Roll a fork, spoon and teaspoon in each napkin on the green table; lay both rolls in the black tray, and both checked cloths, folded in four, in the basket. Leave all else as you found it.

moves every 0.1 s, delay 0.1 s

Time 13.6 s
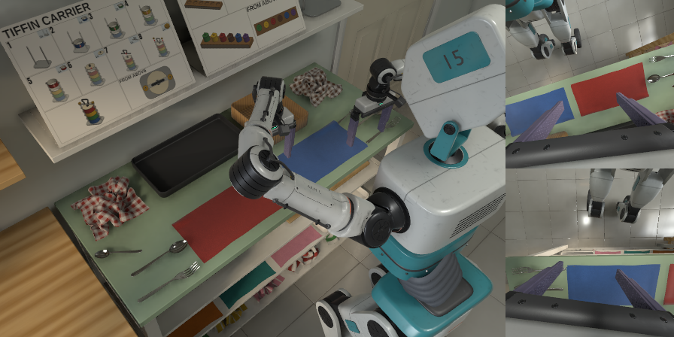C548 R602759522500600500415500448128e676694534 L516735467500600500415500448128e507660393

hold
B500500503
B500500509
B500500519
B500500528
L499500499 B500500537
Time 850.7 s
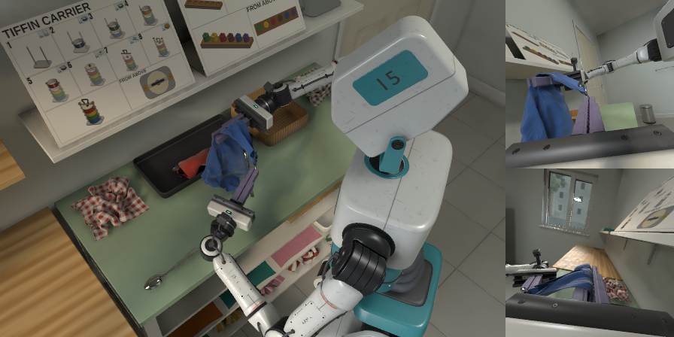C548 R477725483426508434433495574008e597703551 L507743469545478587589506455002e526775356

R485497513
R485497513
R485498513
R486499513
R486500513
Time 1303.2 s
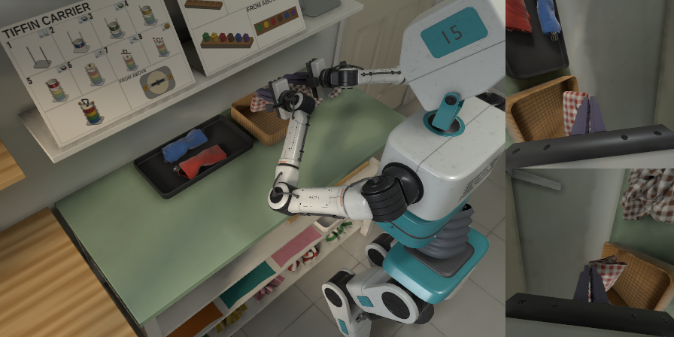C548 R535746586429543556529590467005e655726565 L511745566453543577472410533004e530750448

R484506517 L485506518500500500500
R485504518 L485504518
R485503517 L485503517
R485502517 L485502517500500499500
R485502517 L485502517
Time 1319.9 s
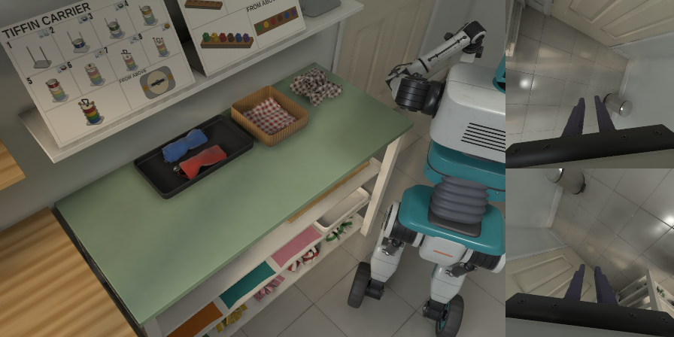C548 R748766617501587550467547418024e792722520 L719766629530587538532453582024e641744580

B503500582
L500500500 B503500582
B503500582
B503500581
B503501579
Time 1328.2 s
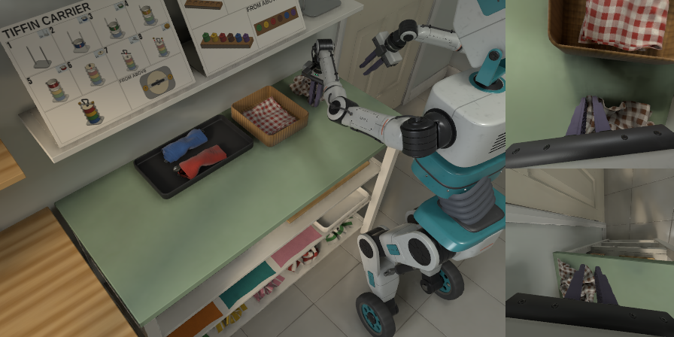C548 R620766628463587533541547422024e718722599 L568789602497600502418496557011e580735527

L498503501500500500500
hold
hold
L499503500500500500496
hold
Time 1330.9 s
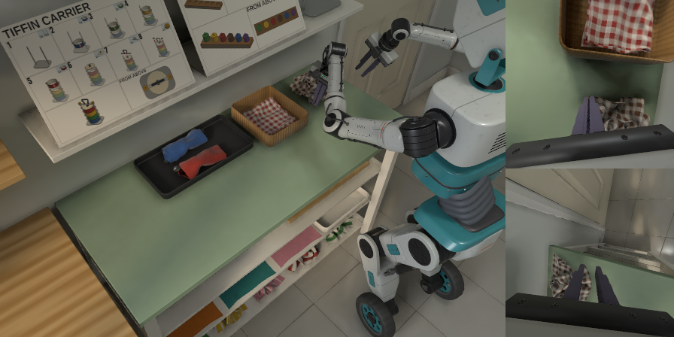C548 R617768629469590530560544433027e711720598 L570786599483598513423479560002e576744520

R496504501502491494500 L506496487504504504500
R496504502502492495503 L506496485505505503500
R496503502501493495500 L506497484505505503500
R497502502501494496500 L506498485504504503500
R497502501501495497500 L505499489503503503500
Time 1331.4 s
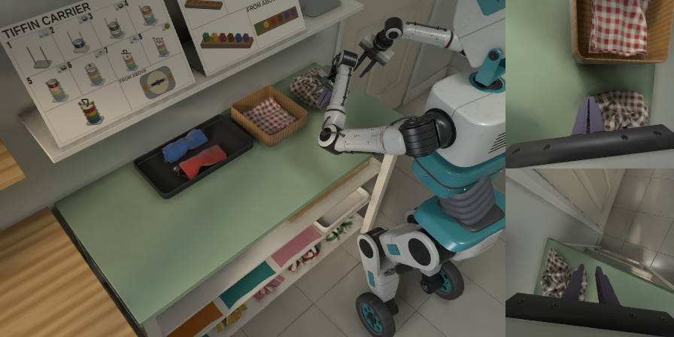C548 R615770630474592529574538445030e705718598 L573783592477594524430467563002e572751509

R499501501501497498500 L504499492502502502500
hold
hold
hold
L501500501501501500500
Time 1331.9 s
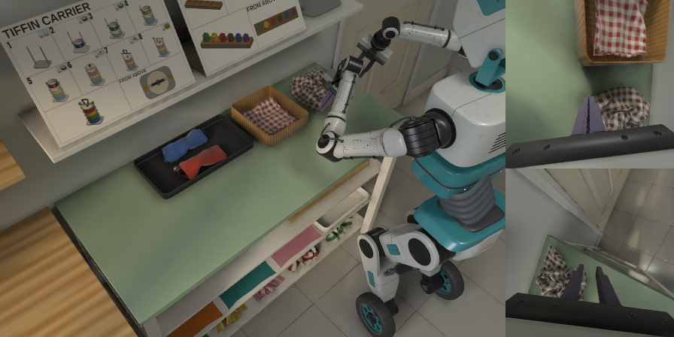C548 R614770631476593528578536449030e704717597 L575783588475593528433463564002e571754505

R501501500 L501500501 B500500502
R502501501 L501500501 B500500504
R503500501500501500500 L502500502 B500500506
R505500502 L503500504500501500500 B500500508
R507500503500501500500 L504500504 B500500511
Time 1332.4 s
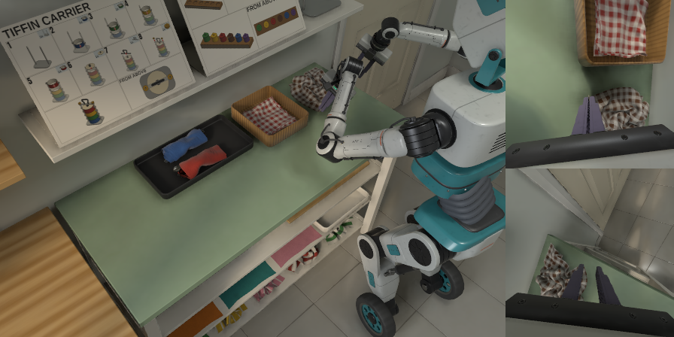C548 R613771630475593528578536449030e703717598 L575783587475593528433463564002e571754504

R508500504500502500500 L506500505500502500500 B500500513
R509500504500502500500 L507500507500502500500 B500500514
R512500505500502500500 L508500509500503500500 B500500515
R515500507500503500500 L510500510500503500500 B500500517
R516500507500503500500 L511500511500503500500 B500500519
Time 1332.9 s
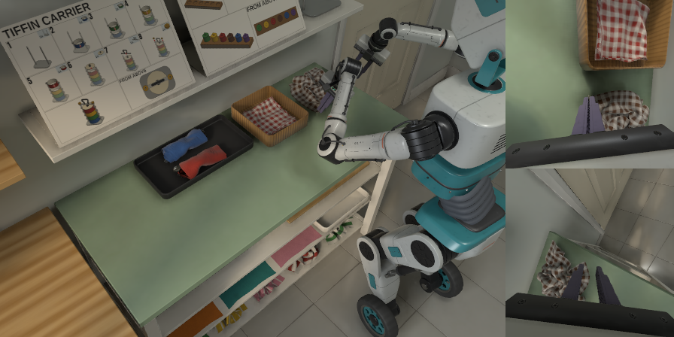C548 R611771629475593528579536451030e702718600 L573783586475593528432463563002e571753502

R517500507500504500500 L512500512500503501500 B500500520
R518500508500504500500 L513500513501504501500 B500500521
R519500509500504500500 L514499514501504500500 B500500522
R520500509500504500500 L514500515500504499500 B500500523
R522500510500504499500 L515500516500505500500 B500500523
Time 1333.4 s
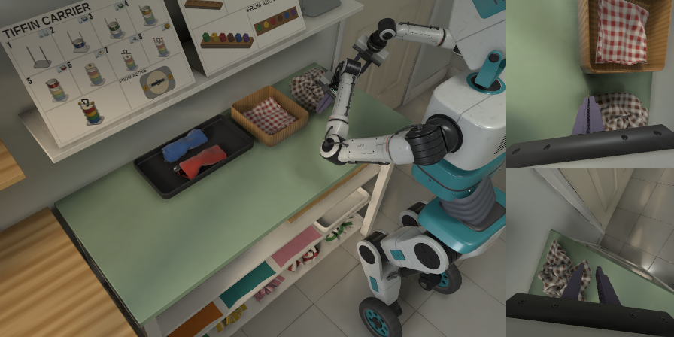C548 R609771628474593528579537451030e701719604 L572783584474593528431462562002e574752499

R523500511500504499500 L516500516500505500500 B500500523
R523500510499504500500e520498504 L516499516501504500500 B500500523
R523501510499505500500e521497504 L516500516501504500500 B500500524
R523500511500505500500 L517500517500505500500 B500500523
R523500510500504500500 L516500517500505500500 B500500523
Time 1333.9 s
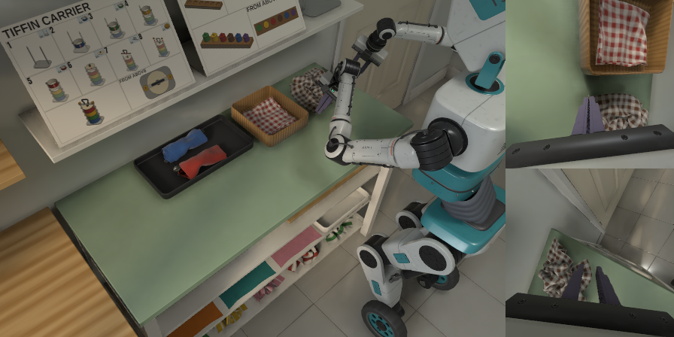C548 R608771628474593527580536452030e700718608 L571783584475593528431463561002e577750497

R524500511500505500500 L516500516500505500500 B500500522
R523501510500505499500 L516500516500505500500 B500500521
R522500510500504499500 L516500516501504500500 B500500520
R521500509500504500500 L515500515501504501500 B500500519
R520500509500504500500 L514500514500504501500 B500500517
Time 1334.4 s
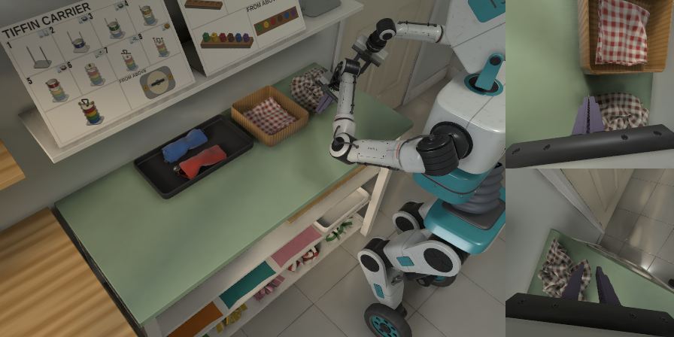C548 R609771628475593528580536452030e700718612 L571783584475593528431463562002e580747496

R518500509500504500500 L513499514500504500500 B500500515
R517500508500503500500 L512500513500503500500 B500500514
R516500507500503500500 L511500511500503500500 B500500512
R514500506500503500500 L510500510501503500500 B500500510
R512500506500503500500 L509500509501503500500 B500500508
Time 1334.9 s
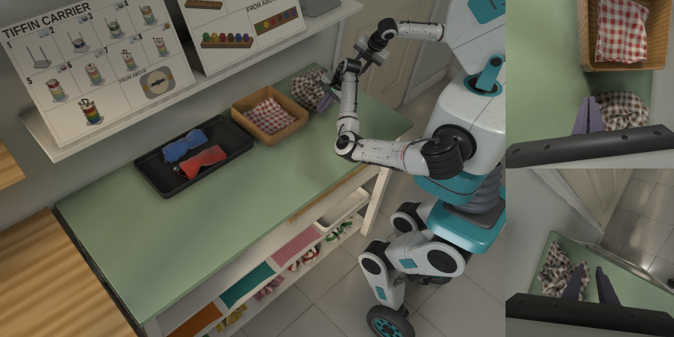C548 R610771629475593528579537451030e702718614 L573783585475593527432463563002e584745496

R510500505 L507500507500502500500 B500500506
R508500503500501500500 L506499506500502500500 B500500504
R507500503500501500500 L505500505
R505500503500501500500 L503500503500501500500
R503500502 L502500502
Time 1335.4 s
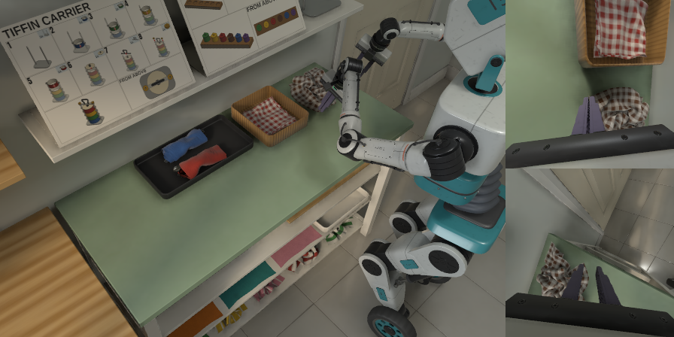C548 R613771630475593528578537450030e704718615 L574783587475593528433462564002e585744497

R502500501500501499500 L502500502
hold
R500500500500500500500
hold
hold
R499501500500498499500
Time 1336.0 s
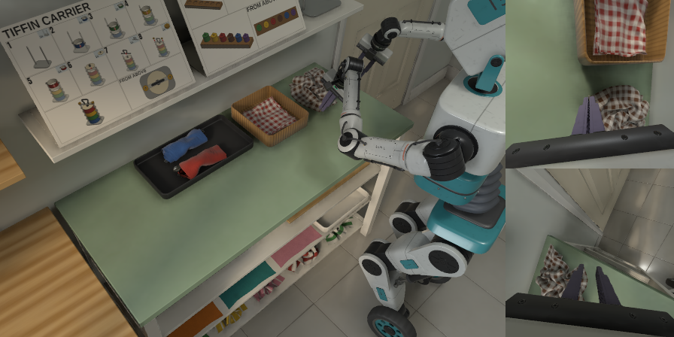C548 R614771631476593529578536449030e705718615 L575783588476593528433463564002e586743498

R498503500500494499500
R497504500500490498500
R497506500500487497500
R496507499500485496500
R496508500501484496500
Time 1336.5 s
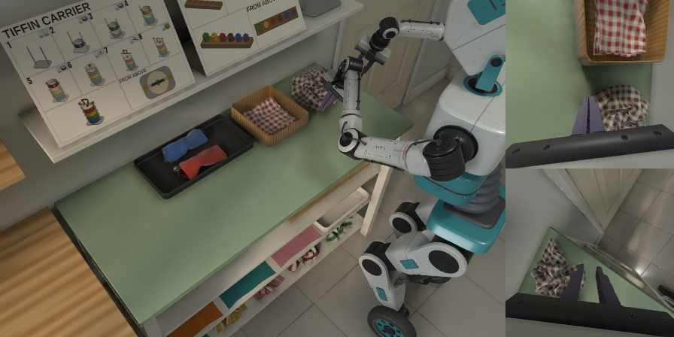C548 R613773631475594524587533463030e704718615 L575783588476593528433463564002e586743498

R495507500501483496500
R496507500500484496500
R496507500500486496500
R495508500499488497500
R494509500498492497500
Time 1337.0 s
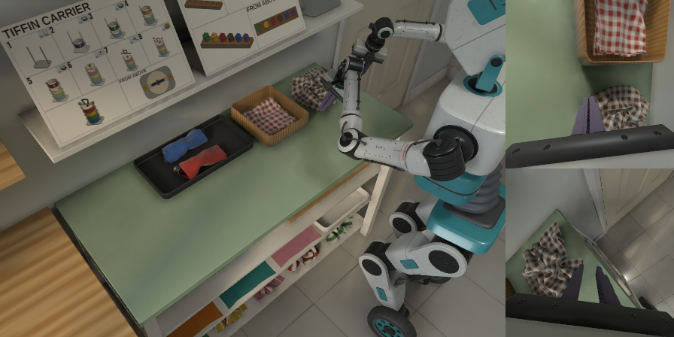C548 R610777631476596518596526490030e701719615 L575783588475593528433463564002e586743498

R494509501498495497500
R493509501497498497500
R492509502497500498500
R492509501497500498500
R494508501497500498500
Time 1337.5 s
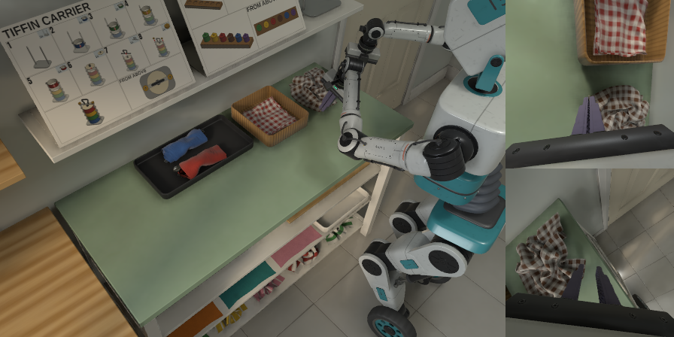C548 R606782631480597511598521495030e695720614 L575783588475593528433463564002e586743498

R496506501498500498500
R497504501499500499500
hold
R499500500500500500500
hold
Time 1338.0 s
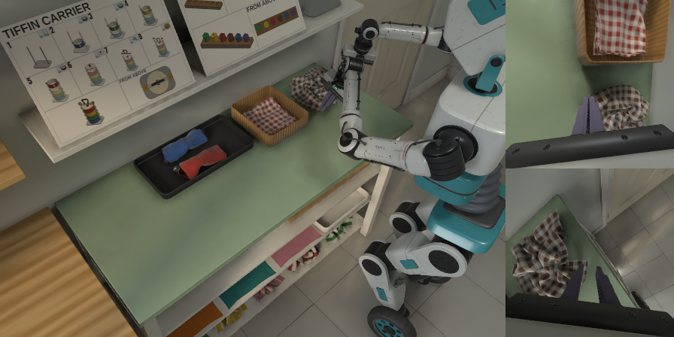C548 R604784632482598508598518495030e690721613 L575783588476593528433463564002e586743498

R500500500
hold
R500501500
R499503500499500500500
R498504501499500499500
R497505501499500499500
R496505501499500499500
